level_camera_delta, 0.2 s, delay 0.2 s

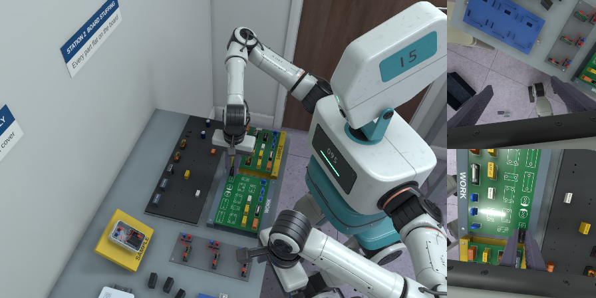R 32 986 762, -1 100 0, -97 -1 26, 14. L 121 850 319, 0 100 0, -34 0 94, 128. Base. Camera 1040, 0 75 66, 100 0 0

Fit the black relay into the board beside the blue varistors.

R565505455499500499496 L500500500500500500500 B500500500
